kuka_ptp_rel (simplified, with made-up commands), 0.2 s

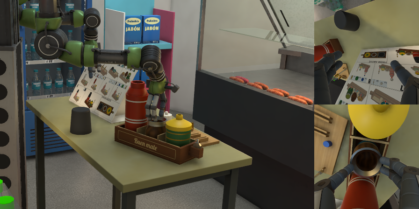R joints 7 -5 95 36 -73 110, 460 -205 132, 1 -2 -100, -55 -84 1, 54, tips 0 -36 145, 12 36 145, -12 35 145. L joints 1 -38 132 -15 -96 -80, 226 194 204, 10 -42 -90, -19 88 -43, 104, tips 0 61 145, 12 -60 147, -12 -60 147. Torso joints 828. Base. Camera 212 -1893 666, 14 95 -28, 99 -13 5

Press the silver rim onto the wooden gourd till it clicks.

R: PTP_REL {A1 -0.82, A2 0.07, A3 3.75, A4 -1.94, A5 -1.97, A6 2.95}
R: GRIP(58.9)
R: SET_index({index_x 0.0, index_y 0.1, index_z 1.2})
L: PTP_REL {A1 0.12, A2 -0.08, A3 0.05, A4 0.01, A5 0.08, A6 -0.10}
L: GRIP(104.6)
